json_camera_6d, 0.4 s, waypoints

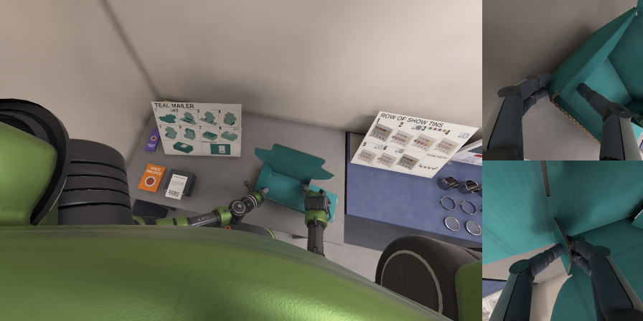R 326 143 971, -10 -24 97, -90 -38 -19, 0, tips 0 -5 141, 12 6 148, -12 8 146. L 80 153 967, 17 -7 98, 88 -43 -18, 40, tips 0 30 146, 12 -24 147, -12 -30 147. Base. Camera 1002, 0 -39 -92
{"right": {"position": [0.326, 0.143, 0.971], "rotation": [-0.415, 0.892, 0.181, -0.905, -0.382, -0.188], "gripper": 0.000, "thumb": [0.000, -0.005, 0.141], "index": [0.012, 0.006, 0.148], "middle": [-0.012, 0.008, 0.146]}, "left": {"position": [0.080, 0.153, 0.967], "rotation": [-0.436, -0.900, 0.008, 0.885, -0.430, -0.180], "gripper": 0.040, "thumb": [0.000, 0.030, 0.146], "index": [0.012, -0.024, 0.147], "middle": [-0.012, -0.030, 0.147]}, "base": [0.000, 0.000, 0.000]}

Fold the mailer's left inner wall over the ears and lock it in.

{"right": {"position": [0.324, 0.151, 0.978], "rotation": [-0.415, 0.895, 0.163, -0.904, -0.386, -0.183], "gripper": 0.000, "thumb": [0.000, 0.018, 0.128], "index": [0.012, -0.021, 0.132], "middle": [-0.012, -0.016, 0.133]}, "left": {"position": [0.074, 0.156, 0.969], "rotation": [-0.434, -0.901, 0.008, 0.886, -0.429, -0.176], "gripper": 0.010, "thumb": [0.000, -0.002, 0.133], "index": [0.012, 0.001, 0.137], "middle": [-0.012, -0.005, 0.139]}, "base": [0.000, 0.000, 0.000]}
